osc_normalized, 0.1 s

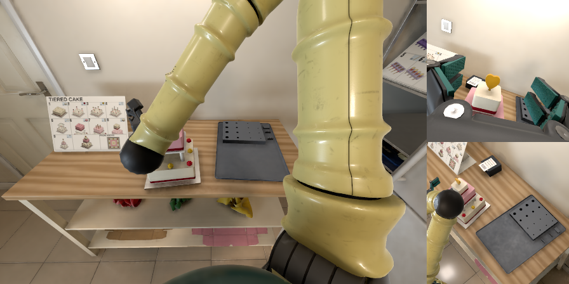R 619 -203 372, 87 -49 -2, -49 -87 1, 112. Base. Head -37 38. Camera 119 -54 616, 62 -48 -62, -61 -80 0

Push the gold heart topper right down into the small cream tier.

[-0.012, 0.009, 0.023, 0.001, 0.002, -0.007, -1.00, 0.000, 0.000, 0.000, 0.000, 0.000]
